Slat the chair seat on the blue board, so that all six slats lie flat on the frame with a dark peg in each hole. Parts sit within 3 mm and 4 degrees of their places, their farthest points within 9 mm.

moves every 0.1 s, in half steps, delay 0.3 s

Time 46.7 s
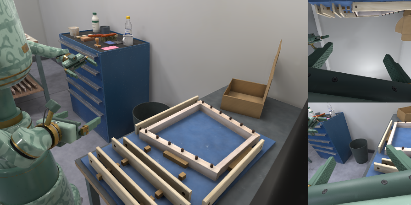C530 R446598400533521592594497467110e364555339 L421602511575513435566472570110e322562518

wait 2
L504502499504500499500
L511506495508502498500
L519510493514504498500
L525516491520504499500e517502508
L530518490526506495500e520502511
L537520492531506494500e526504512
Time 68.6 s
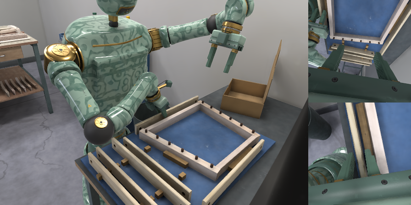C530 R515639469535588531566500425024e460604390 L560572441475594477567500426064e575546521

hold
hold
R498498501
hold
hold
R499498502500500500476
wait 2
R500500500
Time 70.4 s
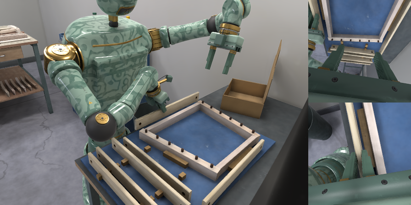C530 R515629469535588531566500425011e463598389 L558574440479594472561491422064e576549522

R512476445522520506500 L489518490484516486500
R515480440522524506500 L490518492484514486500
R515484438523524508500 L488516493484514486500
R515484438525524508500e453524488 L487516491484516486500
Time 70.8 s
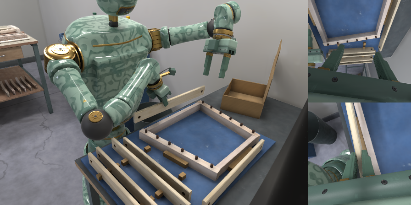C530 R517620461535586537558511419011e456597384 L556579437486592463549474417064e577552525

R514482436525524508500e456524491 L489518490483516484500
R514484436523524508500 L489518490483516484500
R515482438522524506500 L487516491484516486500
R515482438524524506500 L487516491484516486500
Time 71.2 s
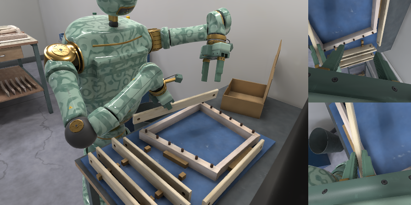C530 R520616449537581545543528414011e448601381 L554582436490588454538461416064e578555527

R514482436525524508500 L487516491484516486500
R515482438525524508500 L487516491484516486500
R517482438523524508500 L490516492482514486500
R515482438522524506500 L488516493484514486500
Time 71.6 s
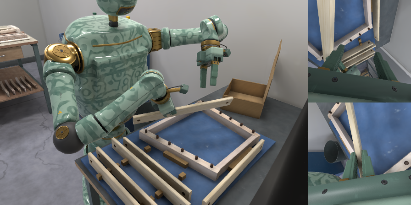C530 R524612433542573554523549416011e439604379 L551587433495582443520445419064e579560530

R514484444520522507500 L488514493486514487500
R512486451518518506500 L490512492487512489500
R510488466513512503500 L495510495490508492500
R505494480507508502500 L496506499495506495500
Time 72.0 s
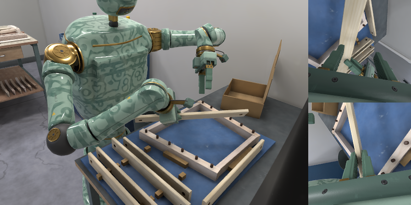C530 R527609419547566558504564424011e436604378 L549590431496575434504434425064e579565532

hold
hold
R498498501501500498500
hold
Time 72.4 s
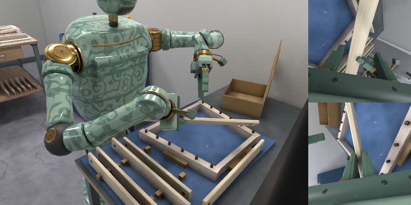C530 R529607412550563560496571429011e436604378 L548592430496571429496429429064e579567533

hold
R501498502
hold
hold
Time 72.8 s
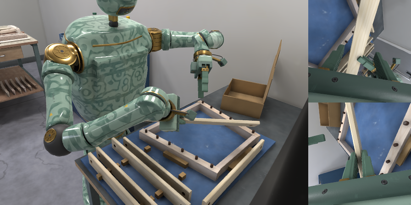C530 R529607412551562560496571430011e435604378 L548592430496571430496429429064e579567533

L499498502
hold
L498498501
hold
R498498501
L497502497
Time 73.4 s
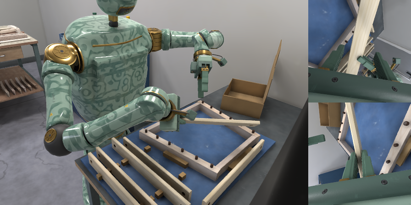C530 R529607412551562560496571430011e436604378 L548592430496571430496429429064e579567534

L494510491
L488524478
L481538461
L476546450
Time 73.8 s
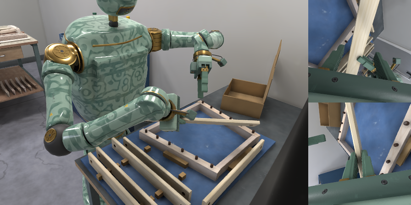C530 R529607412551562560496571430011e435604378 L547593429496571430496429429064e579567532

L476550448
L481544453
L489534466
L492522479
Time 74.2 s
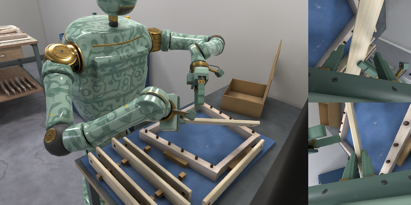C530 R529607412551562560496571430011e435604378 L543603419496571430496430429064e578572521

L497512488498500499500
hold
L500500500
hold
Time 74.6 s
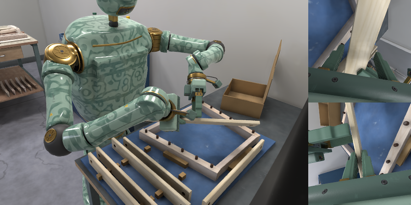C530 R529607412551562560496571430011e435604378 L541609413496571429496429430064e577576515

L498500501500500500473
hold
hold
hold
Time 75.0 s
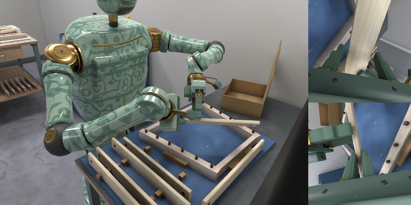C530 R529607412551562560496571430011e435604378 L541609413496570429496429430049e577576515

hold
hold
R501498502500500500513
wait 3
R495496497
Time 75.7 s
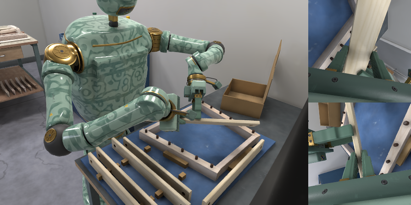C530 R529607412550562560496571430017e436604378 L541609413496570429496429430049e577576515

R492490492
R490484484498498499500 L499498504502498499500
R489482476493496498500 L499500511504496501500
R496488470488492495500 L495502522509492504500
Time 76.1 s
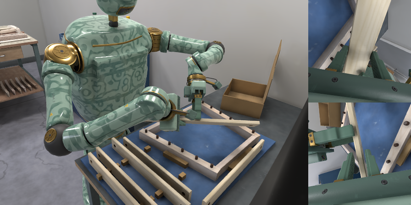C530 R528606411551562560496571430024e435604378 L541609413496571429496429430049e577576515

R510498468483488492500 L495506535514486505500
R523508469478484489500 L493508543518482506500
R532514473474480488500 L491510552523478508500
R536520474472480489500 L491512558525476508500
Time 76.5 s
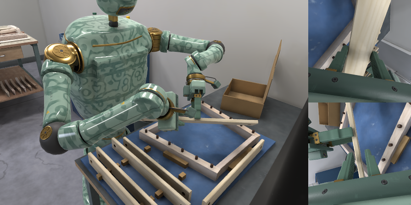C530 R527604406550564559500567426024e434600376 L541610415498573432499432427049e577575516

R536522472472480487500 L489514561525476508500
R536520472472480487500 L489512559525476508500
R538520473474480486500 L489512559525476508500
R538520473474480486500 L489512559525478510500
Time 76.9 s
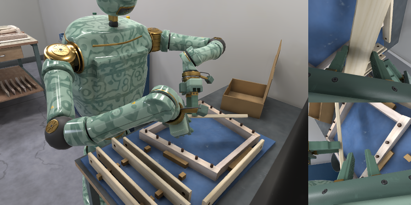C530 R534607400547570553517552416024e440595375 L539612426504583445515445418049e578571516

R538520471472482487500 L489512559525478510500
R538520471472482487500 L487510559525476508500
R538518473472480487500 L487510559525476508500
R538518473472480487500 L487510561525476510500
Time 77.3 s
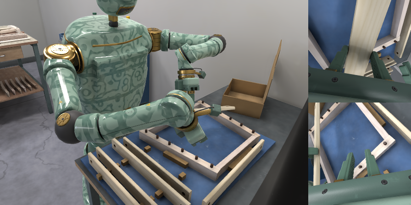C530 R543612393547576545537529412024e449590377 L537616441506593464536465414049e578568517

R538518471472480487500 L487510561525476510500
R538518473472480487500 L488508555523478508500
R538518473474480486500 L488508549520480507500
R536518474474482486500 L490506540516484506500
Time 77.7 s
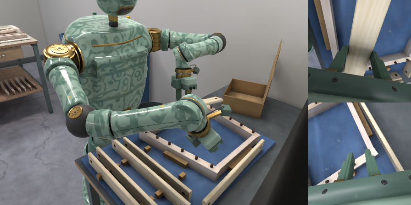C530 R552617387549580535552506415024e456587380 L534619454505599484554484417049e578567518

R533516477476484488500 L495502526511490503500
R524510481481488491500 L495500514507494502500
R515506488488492493500
R509504494 L498500501500500500500
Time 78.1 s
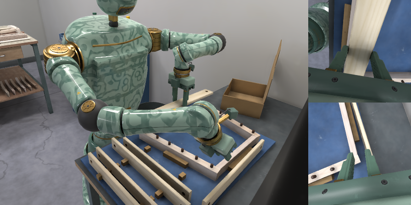C530 R560621381551581528563486424024e461585383 L532620463501600497565497424049e578567520

R504500499498500499500
hold
R498498501500500500500
hold
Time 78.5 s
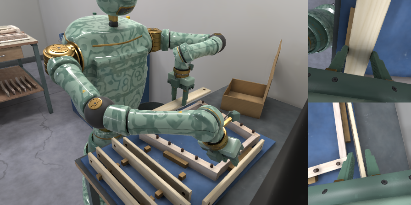C530 R564623378554581523567476430024e465585385 L532621465500600500567500426049e578568520

hold
R501504502 L501504502
R501510502 L501514502
R502522501 L500530500
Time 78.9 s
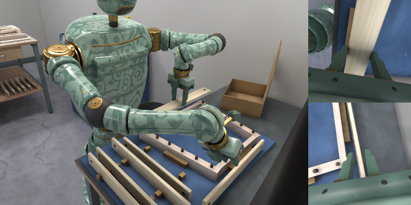C530 R564623378554581523567475430024e465585385 L532621465500600500567500426049e578568520

R504532501 L500542500
R506536500 L500544500
R506538500 L498540501
R506536500 L499530502
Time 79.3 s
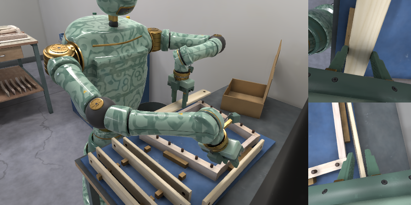C530 R565627378554581523567475430024e466587387 L532626465500600500567500426049e578571520

R504530501 L498518501
R502522501 L498514501
R502518499 L501514502
R502512499 L501510502
